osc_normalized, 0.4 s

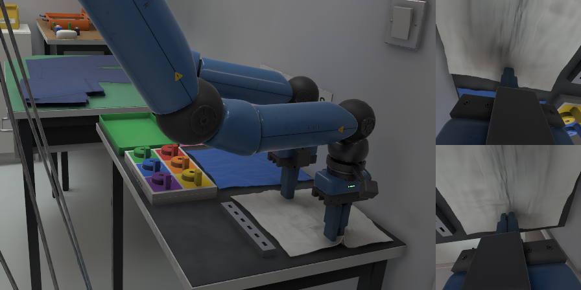R 583 -172 18, 0 0 -100, 100 1 0, 5. L 587 7 19, 0 0 -100, -100 0 0, 0. Base. Camera 34 -821 472, 39 86 -34, 92 -39 7

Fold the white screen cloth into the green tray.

[-0.002, 0.001, 0.098, 0.000, 0.000, 0.000, 0.99, 0.024, -0.015, 0.052, 0.000, -0.007, 0.000, 0.15, 0.000, 0.000, 0.000]
